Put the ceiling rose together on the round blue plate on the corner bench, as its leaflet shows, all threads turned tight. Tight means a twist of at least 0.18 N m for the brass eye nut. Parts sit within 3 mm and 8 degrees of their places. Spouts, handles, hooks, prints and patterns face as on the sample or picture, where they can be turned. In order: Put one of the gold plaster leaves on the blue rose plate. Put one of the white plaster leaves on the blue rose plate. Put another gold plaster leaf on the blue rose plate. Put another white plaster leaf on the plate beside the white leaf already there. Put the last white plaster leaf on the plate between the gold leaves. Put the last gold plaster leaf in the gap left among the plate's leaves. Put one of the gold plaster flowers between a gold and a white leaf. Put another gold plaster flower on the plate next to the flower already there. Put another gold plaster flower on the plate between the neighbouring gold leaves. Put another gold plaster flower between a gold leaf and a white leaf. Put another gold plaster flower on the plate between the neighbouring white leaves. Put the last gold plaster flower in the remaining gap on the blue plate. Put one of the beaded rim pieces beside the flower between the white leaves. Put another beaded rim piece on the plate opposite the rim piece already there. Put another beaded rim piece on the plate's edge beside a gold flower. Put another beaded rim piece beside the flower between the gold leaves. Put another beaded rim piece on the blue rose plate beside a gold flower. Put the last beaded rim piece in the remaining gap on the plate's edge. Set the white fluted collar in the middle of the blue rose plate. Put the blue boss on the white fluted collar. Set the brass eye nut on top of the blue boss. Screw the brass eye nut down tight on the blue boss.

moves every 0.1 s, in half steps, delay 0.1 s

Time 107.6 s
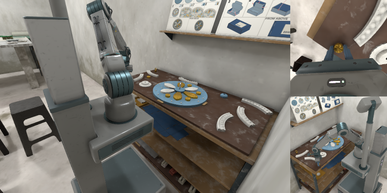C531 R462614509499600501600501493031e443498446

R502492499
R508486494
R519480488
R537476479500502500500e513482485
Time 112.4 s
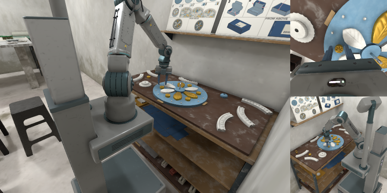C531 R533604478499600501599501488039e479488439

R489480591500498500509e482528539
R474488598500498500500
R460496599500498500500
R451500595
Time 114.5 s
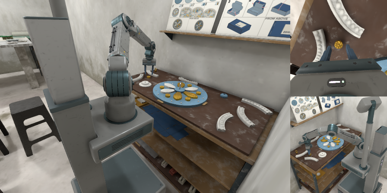C531 R509608533499600501600501493048e468512464

R502532499
R502524499
R500514500
R499506498
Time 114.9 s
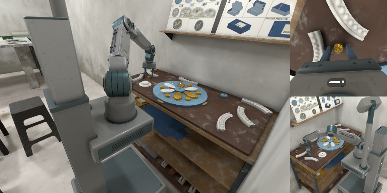C531 R510614533499600501600501493048e469515466

hold
hold
R500500500500500500477
hold
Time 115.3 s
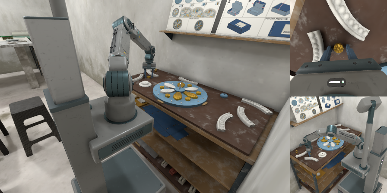C531 R510614533499600501600501493048e469515466

hold
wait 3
R500496500500500500490
R502492499
R506486495500502500500
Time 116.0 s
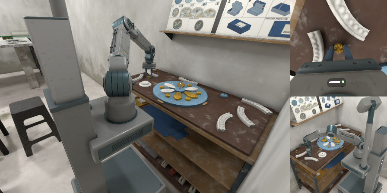C531 R510614533499600501600501493031e469515466

R513480488500504500500
R526476475500506500500
R542474463500510500500e509478486
R558474451500514500500
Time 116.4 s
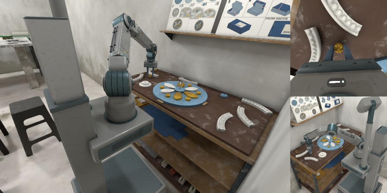C531 R514609529499600501599501489031e470512464

R568476441500518500500
R575476433500520500500
R575478433499520498500
R576480435499518498500e529482483
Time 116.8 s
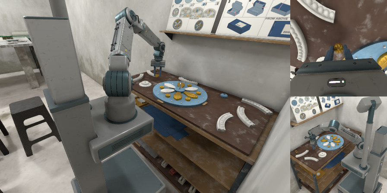C531 R529604516499600502597501476031e475506460

R576482435500518500500e531484484
R573490434500520500500e535488486
R572498435500520500500e537494489
R563508444500516500500e534502495
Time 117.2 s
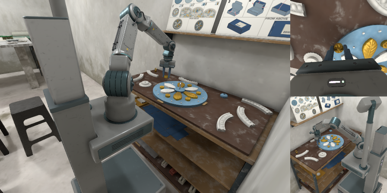C531 R545601502500600502593501462031e482502456

R552512456500512500500
R534512469499510498500
R521510481
R510506490500502500500
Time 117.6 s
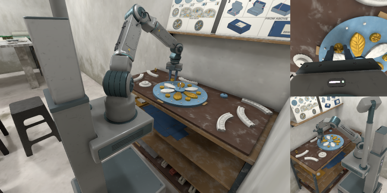C531 R555604493500600501589501454031e488502455

hold
hold
hold
hold
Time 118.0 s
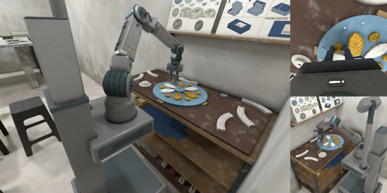C531 R556604493500600502589501454031e489503455

hold
R500502500
R501506502
R501514502
R500520500
R499522498
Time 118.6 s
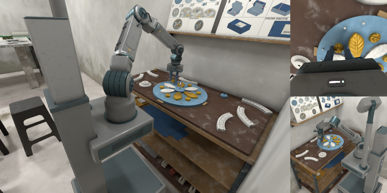C531 R556606493500600502589501454031e490503455

R498520501
R500514500
R500508500
R500504500
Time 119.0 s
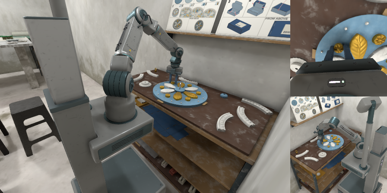C531 R556610493500600502589501454031e490505457

hold
hold
R500504500500500500510
R500504500500500500508
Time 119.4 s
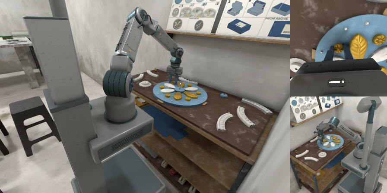C531 R556610493499600502589501454031e491505457

hold
hold
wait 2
R500494500
R500488500
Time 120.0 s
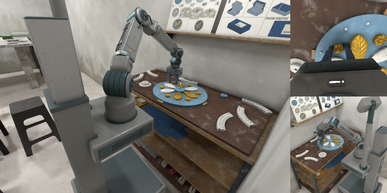C531 R556611493499600502589501454039e491505457

R502482503
R506478511500498500500
R513476530502492499500
R520478550502488499500
